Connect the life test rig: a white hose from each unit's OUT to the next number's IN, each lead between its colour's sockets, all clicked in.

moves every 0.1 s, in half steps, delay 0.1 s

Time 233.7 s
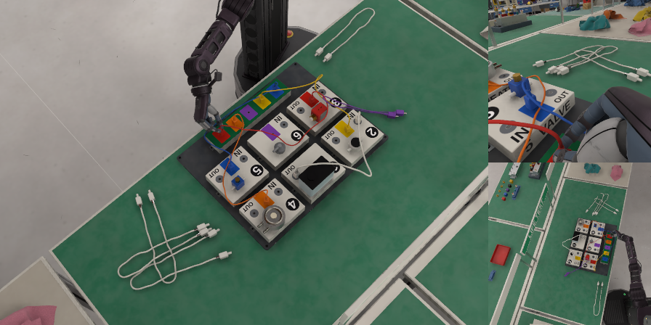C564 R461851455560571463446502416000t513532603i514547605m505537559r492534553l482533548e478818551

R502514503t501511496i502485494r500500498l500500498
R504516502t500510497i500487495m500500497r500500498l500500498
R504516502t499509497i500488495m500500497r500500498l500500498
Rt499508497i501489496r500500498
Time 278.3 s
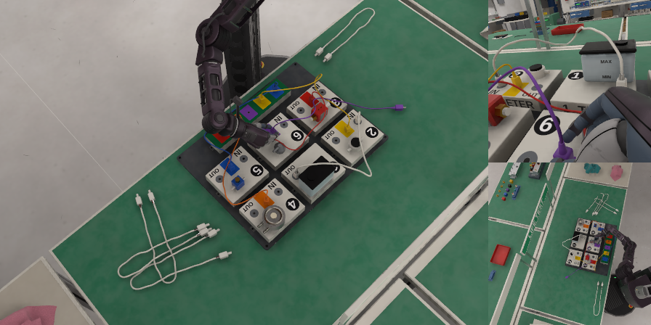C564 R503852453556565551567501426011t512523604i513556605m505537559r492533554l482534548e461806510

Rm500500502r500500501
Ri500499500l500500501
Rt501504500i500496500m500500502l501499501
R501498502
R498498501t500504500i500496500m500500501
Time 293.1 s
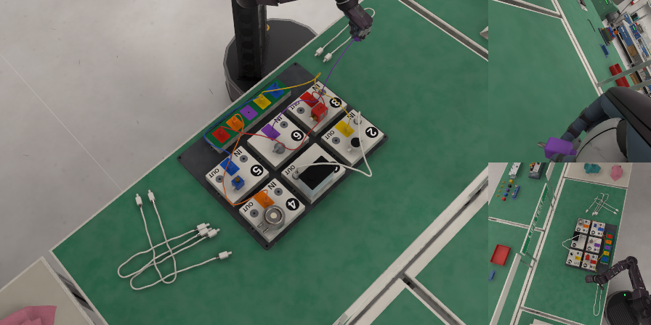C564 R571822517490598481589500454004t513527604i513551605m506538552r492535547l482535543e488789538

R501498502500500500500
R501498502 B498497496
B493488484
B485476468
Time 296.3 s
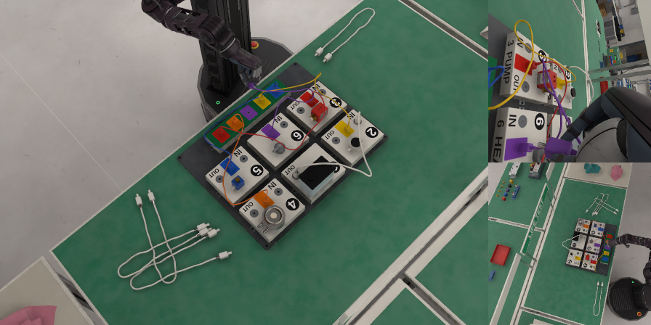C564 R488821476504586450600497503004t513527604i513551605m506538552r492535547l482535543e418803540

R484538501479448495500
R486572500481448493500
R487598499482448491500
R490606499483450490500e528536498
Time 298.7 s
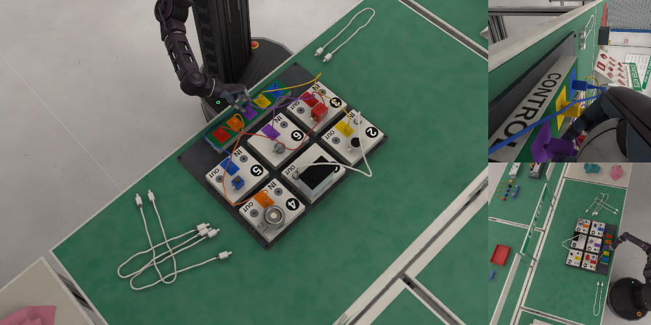C564 R483855476553566447574494567004t512528604i513551605m506538552r492536547l482535543e425814543

Rt503514495i502484494
Rt503515495i503483494
R502506499
R502510499
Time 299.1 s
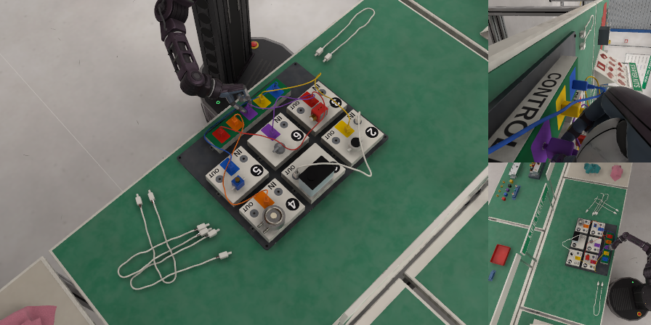C564 R483855476553566447574494567004t512528604i513551605m506538552r492536547l482535543e425815543

R502512499
R502514499
R502516499
R502516499
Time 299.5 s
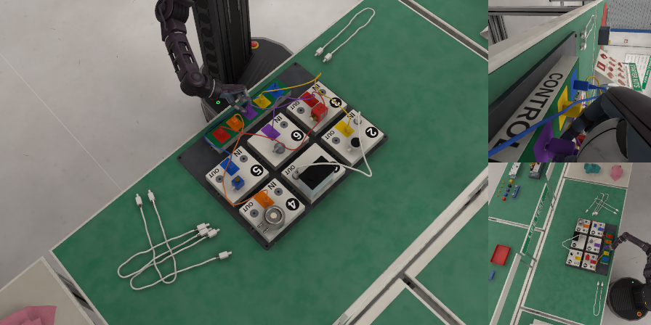C564 R483856476554566447574494567003t511529604i514552605m506538552r492536547l482535543e426815543

R501514497t507514495i502482493
R501512497
hold
hold
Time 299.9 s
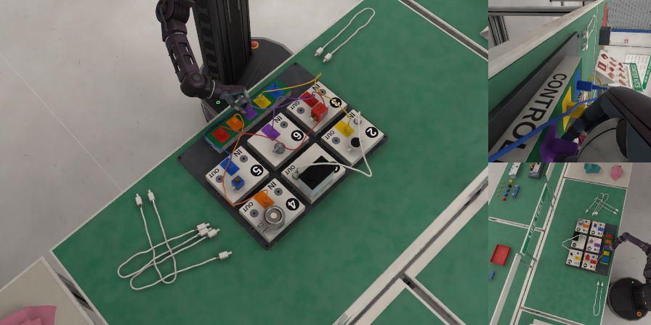C564 R483857476554566447574494567003t511529603i513552605m506538552r492536547l482535543e426815543

R503502501t505511497i502487496
R503500501500500500500t502504499i501496499
R503500501t500499500i500501500
R499498503t500497500i500503500
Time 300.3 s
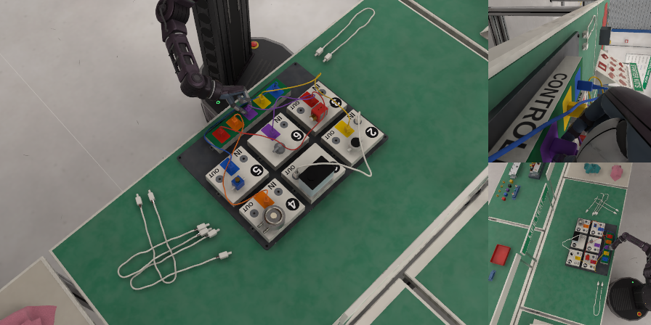C564 R483857475554566447573494568005t512528604i513552605m506538552r492536547l482535543e426815543

R492486513t500496500i500504500
R480468523
R465448538m500500501r500500501l500500501
R461428543500502500500t501498500m500499505r500500503
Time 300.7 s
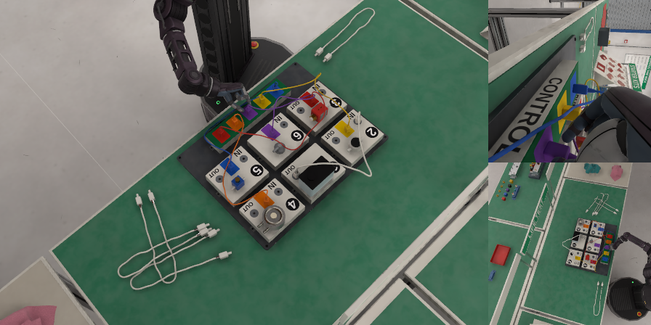C564 R480852479553566447574494567010t511524604i513556605m506538552r492536547l482535543e421813548

R476406533499516503500r500499503l500499504e452458547
R494396516499532506500t501498501m500500505r500498505l500499503e463464542
R504424507498544508500m499501504r500499504e489498544
R509464503498546508500l501499503e509528542
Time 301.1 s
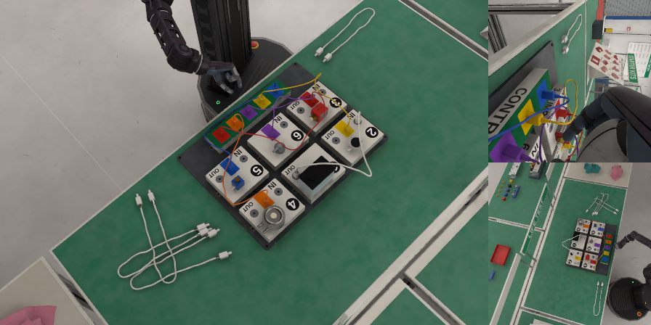C564 R474833484542567439583497555012t512522604i513557606m506537558r492534552l482534546e414807558

R508486502498532504500m500500502r500500502e513526527
R504494499m500500502r500500502
R502500499500502500500l500500502
Rm500500501
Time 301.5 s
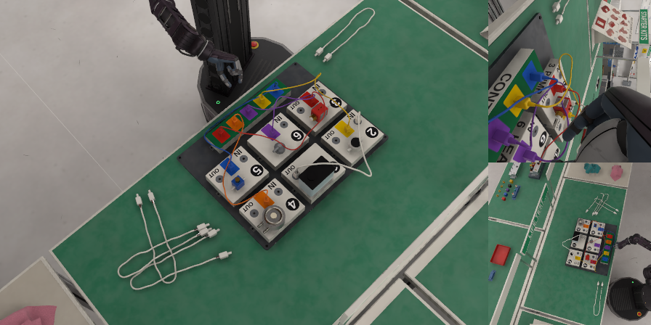C564 R475830484528568432592500538013t512522605i513557606m505538560r492534554l482533549e415810562

Rm500499501l500500501
B502504500
B504512500
Rm500500501 B507521500
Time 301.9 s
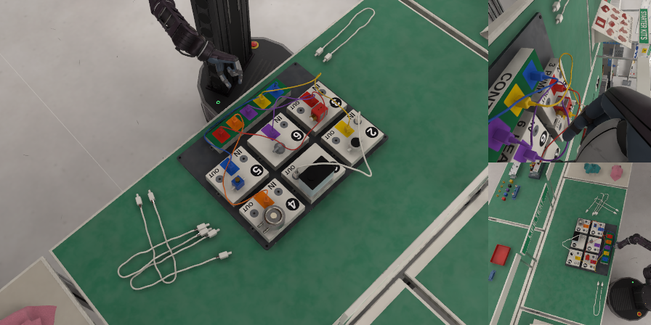C564 R475831484528568432592500538012t512522605i513557606m505537562r492534555l482533550e417810563

B510529500
B514537499
B517544499
B518549499
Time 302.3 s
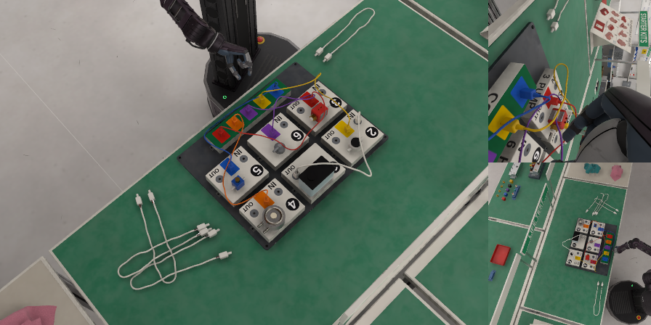C564 R486830494528568432592500538012t512522605i513557606m505537562r492534555l482533550e429810574

B520555499
B521559499
B523563499
B524566499
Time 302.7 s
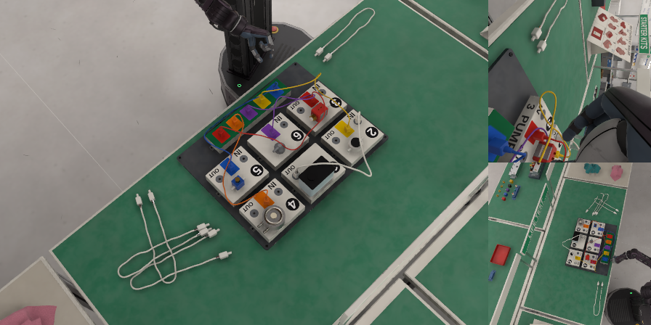C564 R502830509528568432592500538012t512522605i513557606m505537562r492534555l482533550e443810588

B524566499
B524565500
B524564499
B523562499
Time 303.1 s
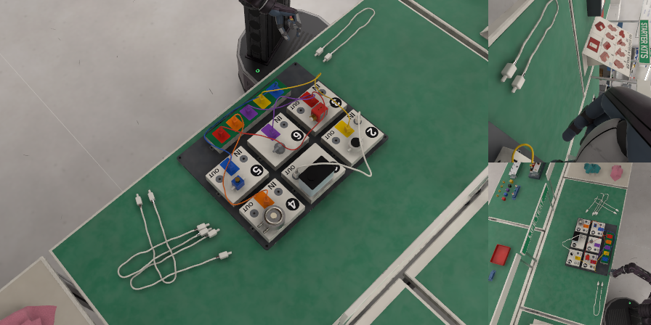C564 R527830532528568432593500538012t512522605i513557606m505537562r492534555l482533550e471810613

B522560499
B520557499
B518551499
B516545500
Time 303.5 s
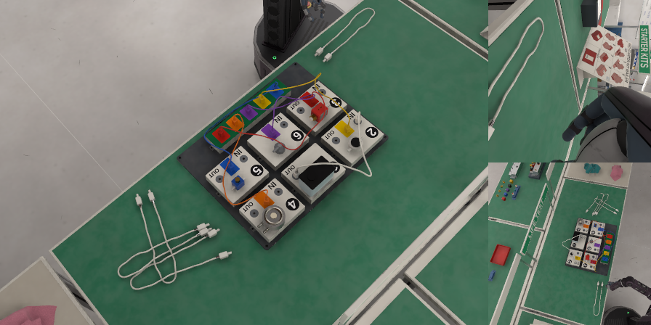C564 R546830550527568432593500538012t512522605i513557606m505537562r492534555l482533550e490810631

B514537500
B511530500
B508521499
R500500500 B505513500
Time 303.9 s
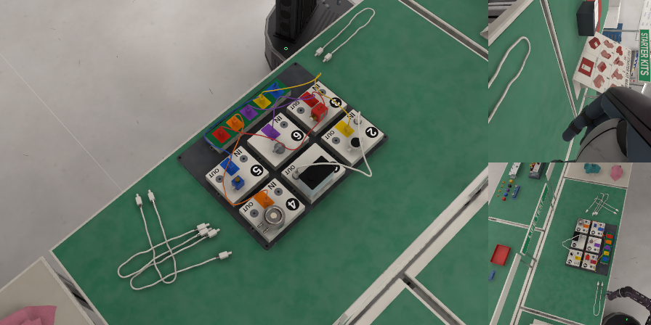C564 R558830561527568432593500537012t512522605i513557606m505537562r492534555l482533550e501810640

hold
hold
R499500498500502500500 B500500500
R499498496500516500500
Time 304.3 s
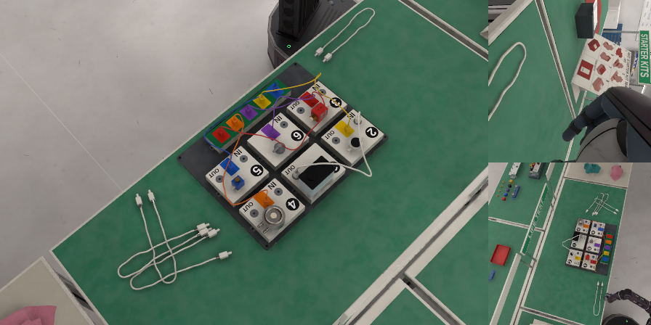C564 R560830562527568432593500537012t512522605i513557606m505537562r492534555l482533550e502810641

R502498492500534500500
R497498481500548500500
R487500470500556500500
R484500462498560501500e533540499
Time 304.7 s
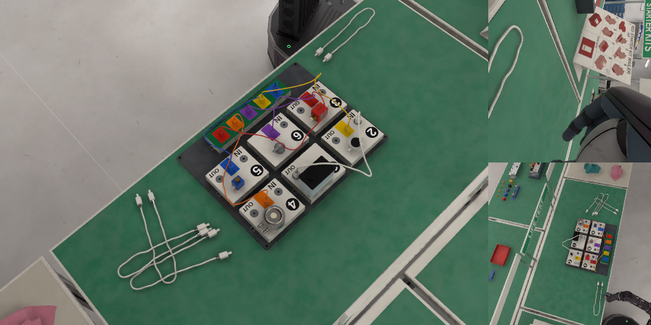C564 R558830560512568428599500517012t512522605i513557606m505537562r492534555l482533550e502812643

R483504461498560501500e550554493
R481530457500560500500e568566493
R480564456500560500500
R483594461500560500500
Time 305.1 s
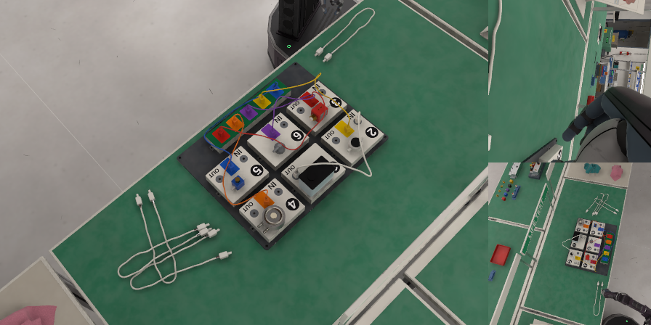C564 R553833551480568429596500473012t512522605i513557606m505537562r492534555l482533550e512822643

R488610467500558500500
R494602477500546500500
R499582488499532503500
R501550497499518503500
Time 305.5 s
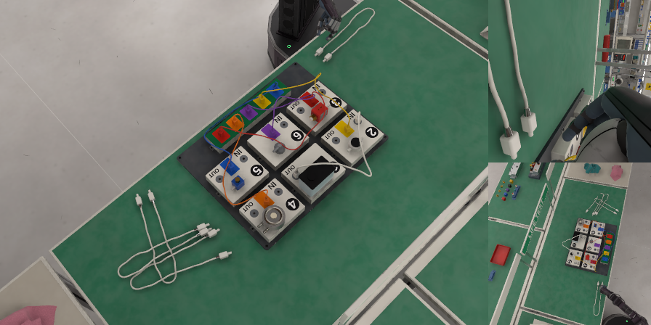C564 R549856543453568444576499435012t512522605i513557606m505537562r492534555l482533550e538838645

hold
hold
hold
hold
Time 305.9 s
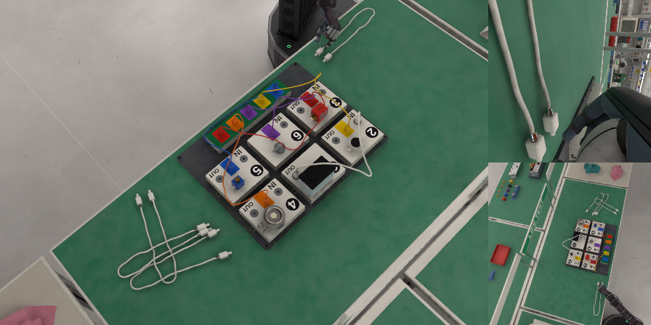C564 R549860543450568446573500431012t513522605i513557606m505537562r492534555l482533550e541839646

R503500501
hold
R504500499
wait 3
R494516494
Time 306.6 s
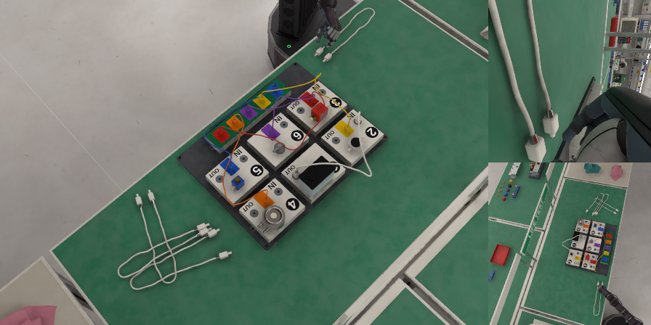C564 R549860543450568446573500432012t513522605i513557606m505537562r492534555l482533550e541839646

R487534487500502500500
R489536491e508502494
R496528498
R502516503
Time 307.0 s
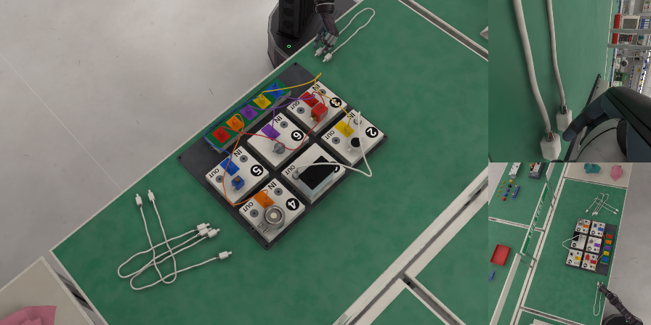C564 R547866541449568447572500431012t513522605i513557606m505537562r492534555l482533550e542839645

R504508502
hold
hold
hold
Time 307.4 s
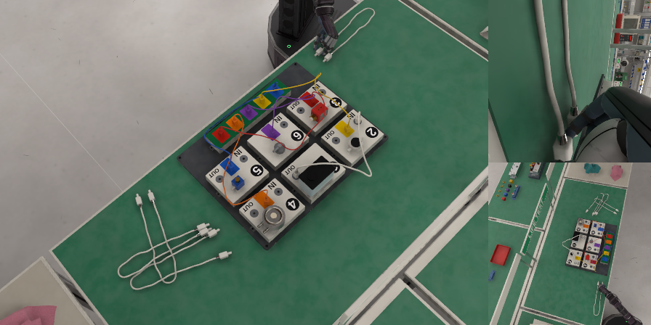C564 R547868541449568447572500431012t513522605i513557606m505537562r492534555l482533550e542839645

hold
hold
R501498502
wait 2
Rt500506500i500495500
hold
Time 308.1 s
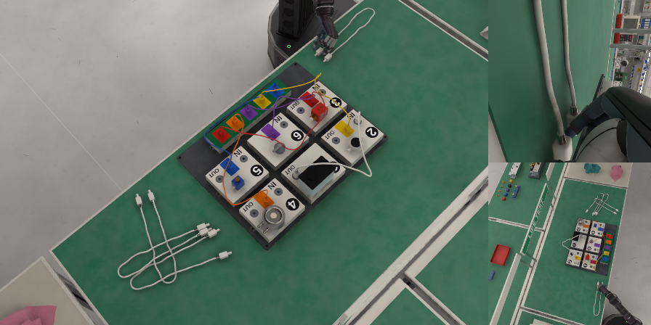C564 R547868541449568447572500431011t513523605i513556606m505537562r492534555l482533550e542839645

Rt500506500i500494500
Rt500505500i500494500
Rt500503499i500496499
Rt501508497i501492497m500500498r500500499l500500499
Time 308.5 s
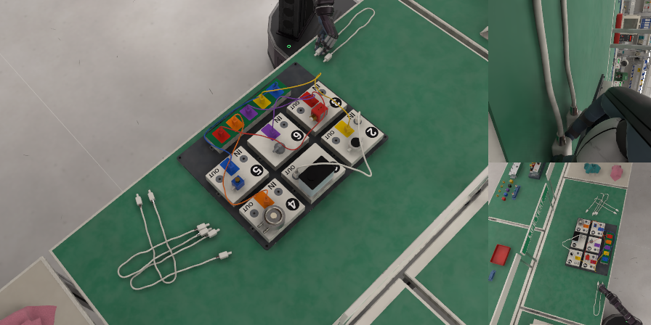C564 R547868541449568447572500431005t512527605i513552606m505537562r492534555l482533550e542839645

Rt501513495i502488495m500500497r500500497l500500498
Rt501514495i502488495l501500498
R501498502i502487496m500500497l501500498
Rm500500497r500500498l501500498
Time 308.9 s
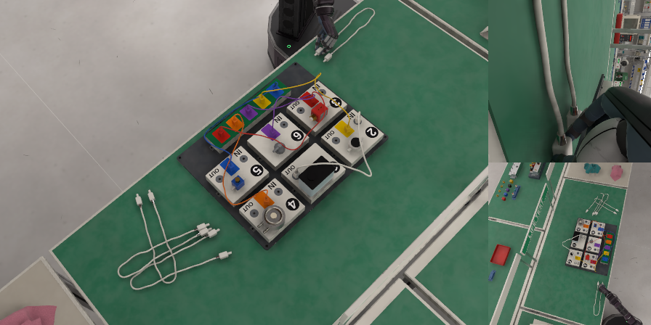C564 R547868541449568447572500431004t512528604i513551605m505537560r492534553l483533548e542839645

Rr500500498l500500498
Rm500500497r500500498l500500498
hold
R501494502i502487495m500500498r500500498l500500498
R501466502m500500498r500500498
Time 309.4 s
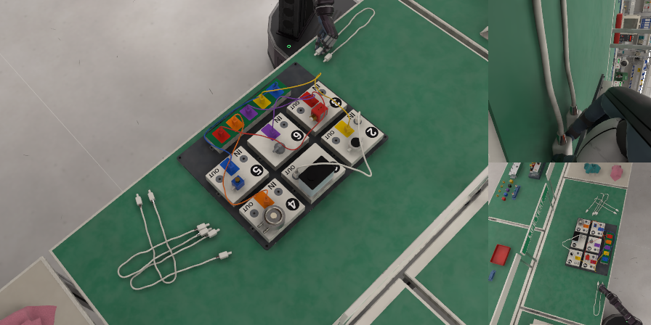C564 R547868541449568447572500431004t512528604i513551606m505537556r492534550l483533546e542839645

R502434499
R499406491499504498500m500500498r499501498l500501499
R496388483497510492500
R492384470496518483500
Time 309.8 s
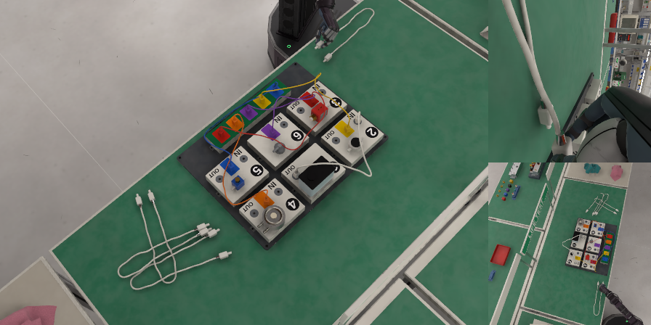C564 R547856541449568447572499430004t512528604i513551605m506537554r492534548l482533544e540838643

R485392457495524475500e523490419
R481420447494530470500e537490419
R483452446494534466500m500501499r500501499l500501499
R481476447493536464500
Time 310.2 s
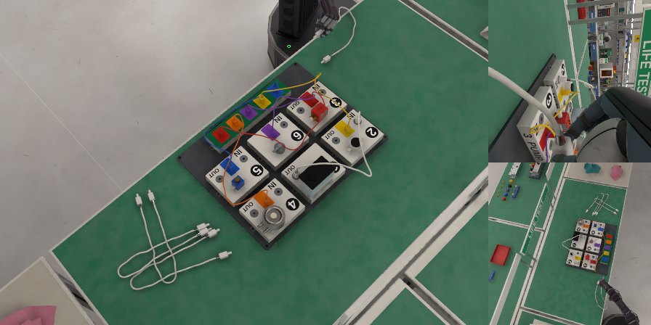C564 R544834532453575453558486420004t512528604i513551605m506537553r491535547l482534544e544836628

R483490449491534462500
R486498454491532462500
R485498457493532461500
R488498460493530461500
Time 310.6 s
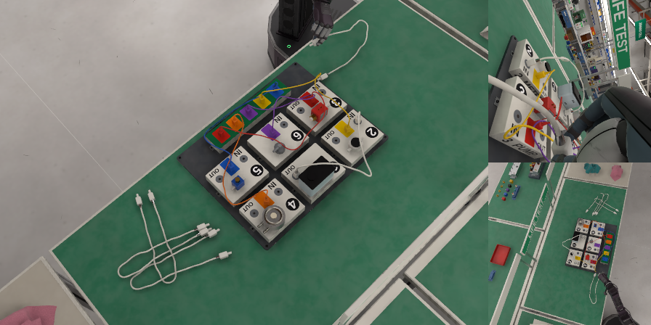C564 R540832521465585460529469409004t512528604i513551605m506538552r491536547l482535543e554834617

R489496462492530460500
R491498465494530458500
R494498466494530458500
R495498467494528458500
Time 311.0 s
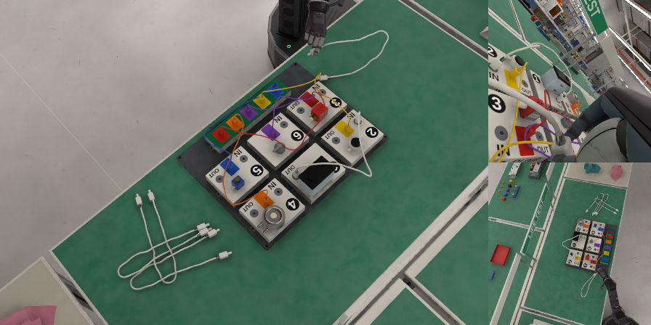C564 R538832512484591463497462408004t512528604i513551605m506538552r491536547l482535543e562829608

R496498469494528458500
R500496468495526457500
R504498471495526457500
R505498472494526456500t503513496r500501500
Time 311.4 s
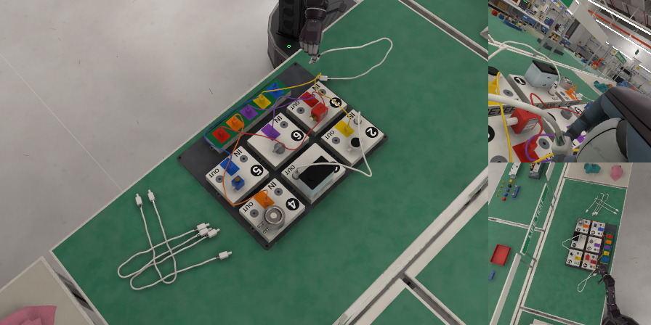C564 R538832505505592461467465413004t512528604i513551605m506538552r491536547l482535543e569823600

R508502473494524456500
R508512473496524455500
R512528475496524455500
R515550476496522455500
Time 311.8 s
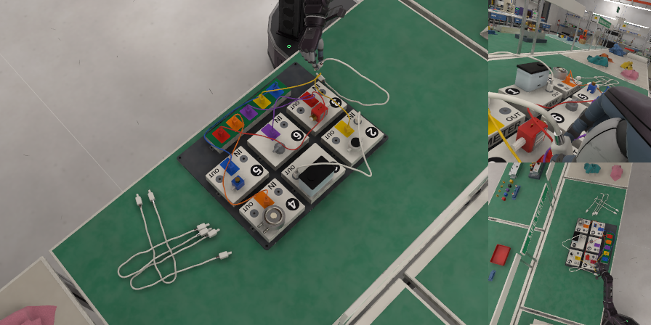C564 R541834497530584454439481424004t513528604i513551605m506538552r492536547l482535543e574815593

R516566477495520457500
R513572484497514471500
R507566493498508487500
R503540501
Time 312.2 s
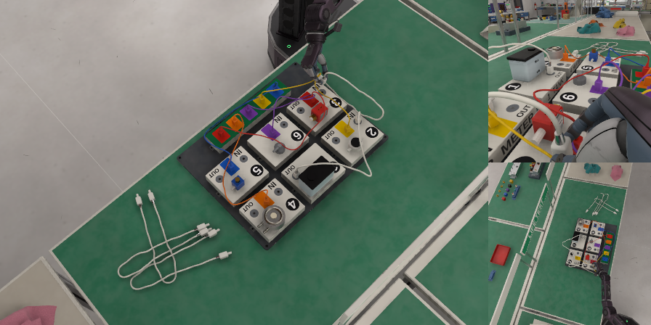C564 R544846493545573449427496432004t513528604i513551605m506538552r492536547l482535543e573813591

hold
R501500504500500500500
R499498503
hold
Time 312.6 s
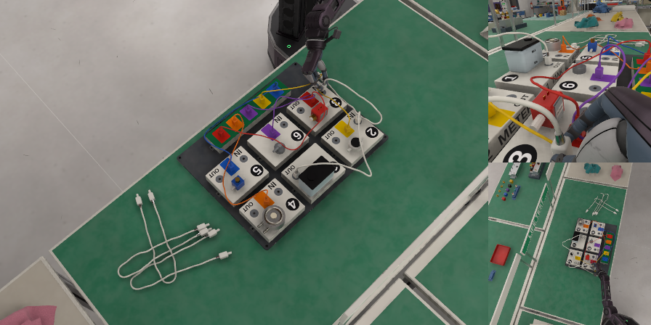C564 R545851492545572448426498433004t513528604i513551605m506538552r492536547l482535543e572814592

hold
R499502503496500493500
R499506506491500487500
R499510506
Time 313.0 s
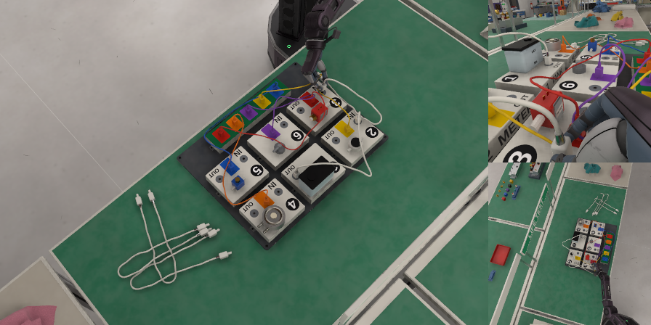C564 R545851492547571447426498433004t513528604i513551605m506538552r492536547l482535543e571814592

R499512503498498497500
R501510502
R501508502
R502506503
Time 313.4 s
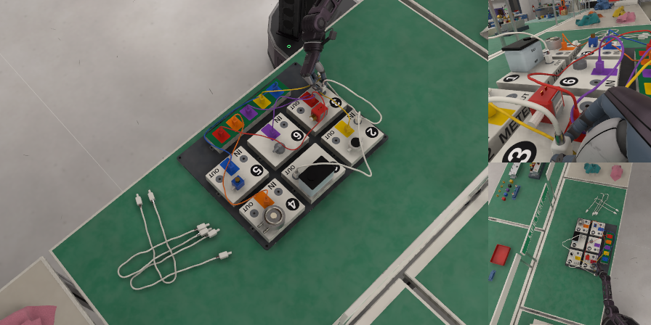C564 R544854493550567445427500432004t513528604i513551605m506538552r492536547l482535543e569816593

R502506503
R502506503
hold
hold
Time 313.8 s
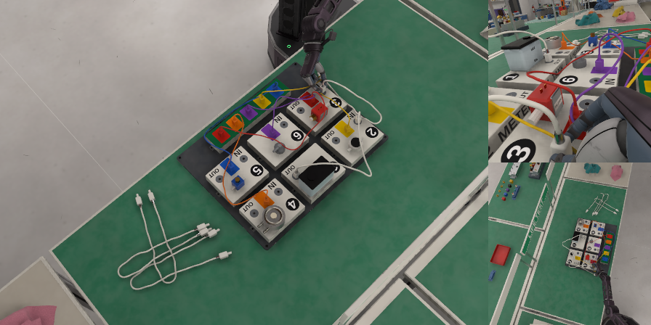C564 R544855493550567445426499432004t514527604i513551605m506538552r492536547l482535543e568816593

hold
Rt500519493i503482493
R504504502t501521492i504481492
R504510502i504480492
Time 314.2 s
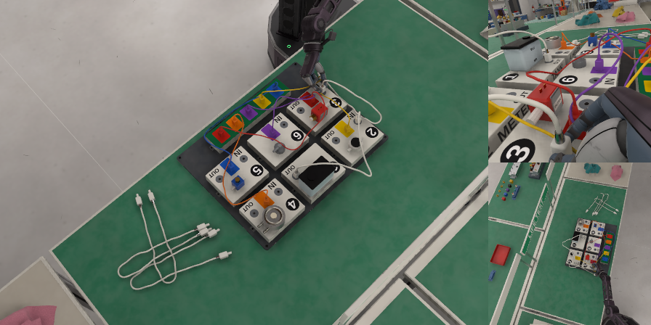C564 R544855493550567445426500432004t514528604i514551605m506538552r492536547l482535543e568816593

R505516504
R504518502
R506524501502500499500
R508526502
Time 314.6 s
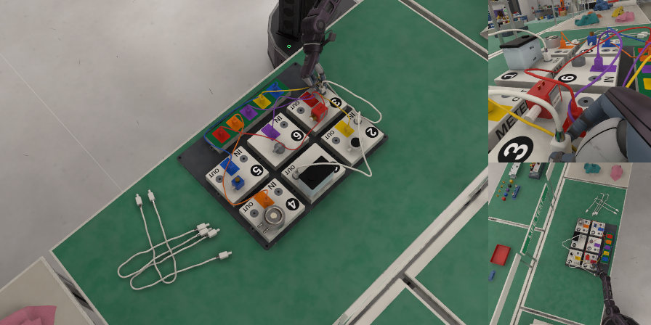C564 R544857493550566444426499433003t517529604i513551605m506538552r492536547l482535543e567816593

R509528503
R509526503
hold
hold
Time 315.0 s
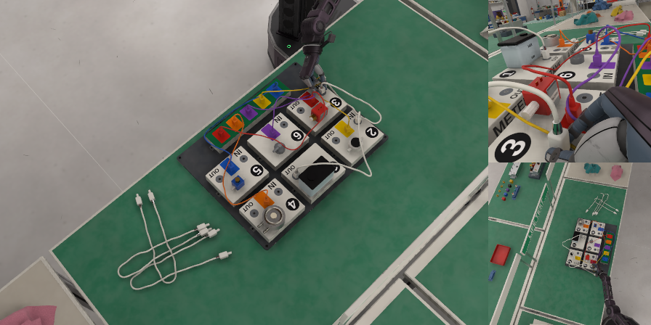C564 R544858493550566444426499433002t520529604i513551605m506538552r492536547l482535543e566816593

R506510501t495517494i503482493m500499501r500500501
R500500500t494508497i501490496m500500502l500500501
R500498500t493498500i500501499m500499505r500498504l501499504
R501496502t493494500i499505500m500499506r500498507l501498507
R502474499t493495500
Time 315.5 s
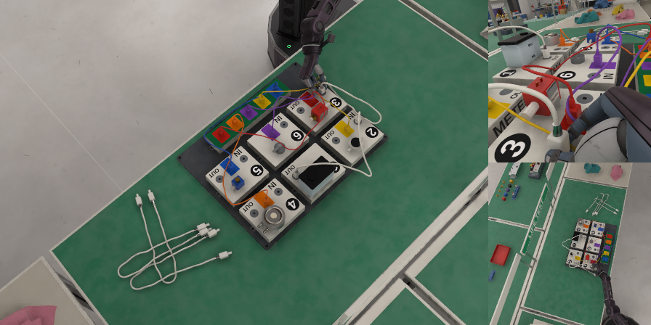C564 R544858493550567445426500432004t519527604i513551605m506538554r492536548l482535544e566816593

R499452496t495496500i499505501e515484487
R499460498t499498500i500501500m500500502r500500502e511484488
Rt500500501
Rt501501500m500500502
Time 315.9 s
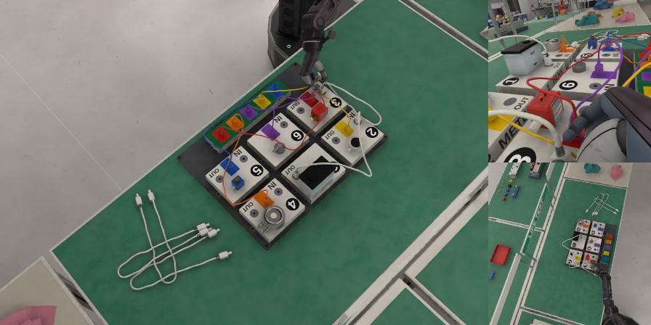C564 R543851492550567445426500432011t512522604i513556605m506536560r492534555l482533550e569814591

hold
Rt500506500i500496500m500500502
R504496502t500505500
R506496501i500496500
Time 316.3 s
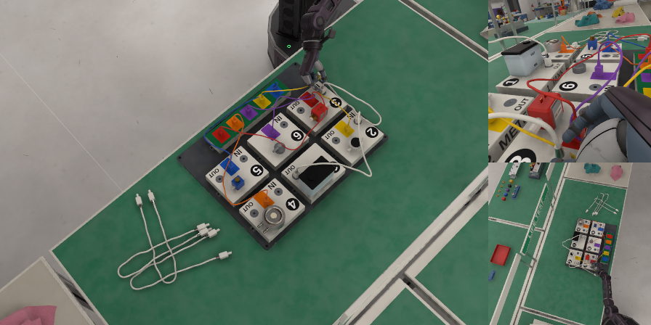C564 R543851492550567445426500432008t512525605i513554605m506536561r492534555l482533550e569814591

Rt500498500i500495500
Rt500501500i500498500
Rt501514496i502488496m500500499r500500499l500500499
R502498503t504532486i505474486m500500498r500500498l500500498
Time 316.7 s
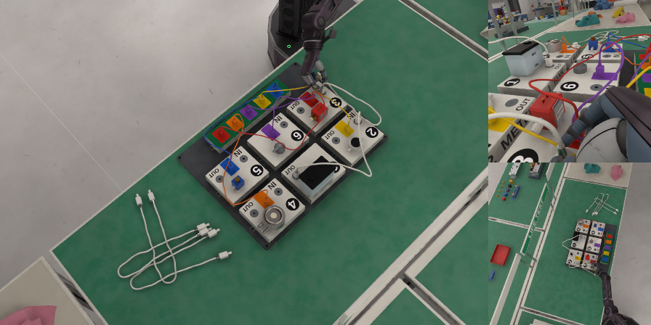C564 R544851492550567445426500432004t512526605i513550605m506536562r492534555l482533550e570814591

R503500508t506541474i508465474m500500497
R504502509t504532481i506471481r500500498l501500498
R503506508t502524488i504477488m500500497r500500498l501501498
R503510505t503523489i504478489r500500498
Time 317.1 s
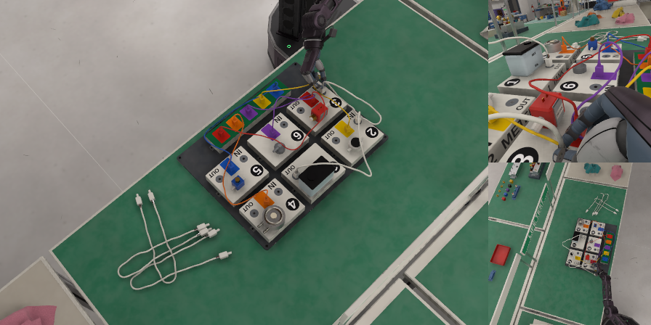C564 R544851493550567445426500433000t513533603i514547604m506536559r492534552l483533547e571815592

R502514503t503525487i504476487m500500497r500500498l500500498
R504516502t503527486i504475486r500500498l500500498
R504520502i504474486m500500497r500500498
R506522501t503528485i504473485r500500498l500500498
